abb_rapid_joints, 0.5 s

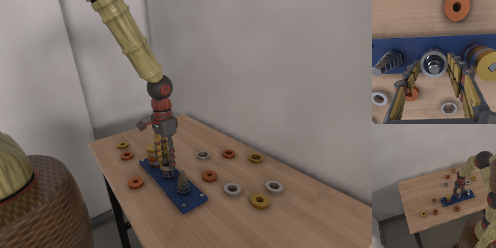R joints 19 12 39 103 1 26 -2, 473 -152 89, -1 1 -100, 31 95 1, 56. Torso joints 324. Base. Camera 3 -643 533, 70 58 -41, 62 -79 -6
MoveAbsJ [19.3,12.5,38.6,103.1,1.0,26.1,-2.4], vmax, fine, tool0;
g_MoveTo 56.0;
Set_torso [324.2];
Set_base [0.0,0.0,0.0];

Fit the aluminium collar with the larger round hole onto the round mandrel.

MoveAbsJ [19.4,15.0,40.2,102.0,1.2,22.7,-2.7], vmax, fine, tool0;
g_MoveTo 39.8;
